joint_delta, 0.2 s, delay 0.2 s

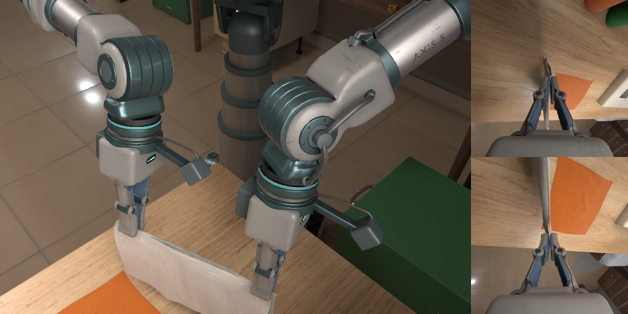R joints 96 -5 -92 64 -103 83 -21, 584 117 897, 27 0 -96, 96 2 27, 2. L joints -52 135 40 96 100 -52 -47, 582 316 897, 26 0 -96, 96 1 26, 2. Torso joints 292. Base. Camera 848 417 1364, -65 -35 -68, -48 88 0

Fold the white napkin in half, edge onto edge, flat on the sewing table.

R485547437727383482708498 L537412422704220573740498 B500500500
